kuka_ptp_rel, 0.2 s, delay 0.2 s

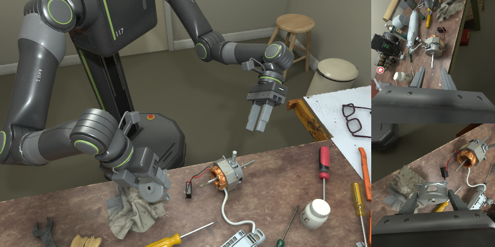R joints 22 52 106 -116 100 -90, 517 -391 99, 28 20 -94, 88 34 34, 72. L joints 51 -8 62 47 -83 69, 653 -100 105, 12 -80 -59, -67 37 -65, 39. Torso joints 611. Camera 769 -574 620, -41 54 -73, 83 56 -5

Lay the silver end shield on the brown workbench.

R: PTP_REL {A1 -2.06, A2 0.14, A3 3.75, A4 -4.55, A5 0.05, A6 -5.37}
R: GRIP(62.5)
